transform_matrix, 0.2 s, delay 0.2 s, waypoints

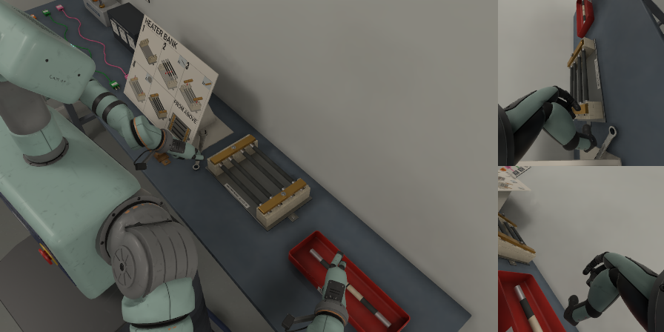R 319 -395 144, 62 25 -74, 69 27 67, 28, tips 13 11 90, 13 67 92, 5 36 63. L 352 127 96, 38 24 -90, -56 83 -2, 18, tips 14 -18 90, 14 -60 91, 5 -37 62. Base. Camera -108 -540 1011, 46 44 -77, 68 -74 -1
right matrix: -0.364 0.691 0.624 0.319 0.931 0.269 0.246 -0.395 0.002 0.671 -0.742 0.144; gripper: 0.028; thumb: 0.013 0.011 0.090; index: 0.013 0.067 0.092; middle: 0.005 0.036 0.063
left matrix: -0.737 -0.561 0.377 0.352 -0.509 0.828 0.237 0.127 -0.445 -0.017 -0.895 0.096; gripper: 0.018; thumb: 0.014 -0.018 0.090; index: 0.014 -0.060 0.091; middle: 0.005 -0.037 0.062
base: 0.000 0.000 0.000

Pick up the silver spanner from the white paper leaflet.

right matrix: -0.364 0.691 0.624 0.319 0.931 0.269 0.246 -0.395 0.002 0.671 -0.741 0.144; thumb: 0.013 0.011 0.091
left matrix: -0.758 -0.533 0.377 0.365 -0.479 0.846 0.234 0.139 -0.444 -0.003 -0.896 0.036
base: 0.000 0.000 0.001
